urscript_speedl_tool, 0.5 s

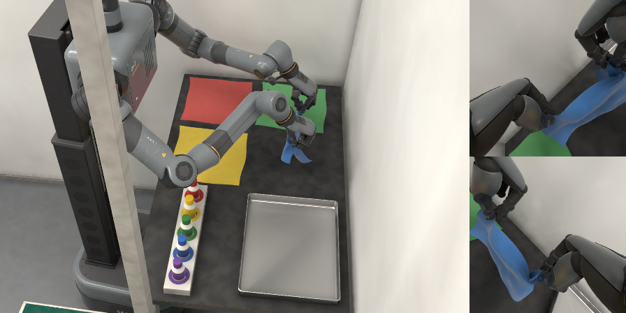R 240 1329 1284, 0 100 0, 99 0 10, 0, tips 17 34 123, 24 49 124, 6 43 123, -14 43 56. L 261 1327 1447, 0 100 0, -97 0 26, 0, tips 15 -36 124, 24 -50 125, 6 -50 124, -14 -42 56. Base. Camera 1492, 2 74 68, 100 -2 0

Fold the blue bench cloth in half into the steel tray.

speedl(in_tool([-0.025, -0.003, -0.002, 0.00, 0.00, 0.00]), a=5) # right
rq_move(255) # right
set_thumb([0.000, 0.000, 0.000]) # right
set_index([0.000, 0.000, 0.000]) # right
set_middle([0.000, 0.000, 0.000]) # right
set_ring([0.000, 0.000, 0.000]) # right
speedl(in_tool([0.000, 0.000, 0.000, 0.00, 0.00, 0.00]), a=5) # left
rq_move(254) # left
set_thumb([0.000, 0.000, 0.000]) # left
set_index([0.000, 0.000, 0.000]) # left
set_middle([0.000, 0.000, 0.000]) # left
set_ring([0.000, 0.000, 0.000]) # left
set_base([0.000, 0.000, 0.000])
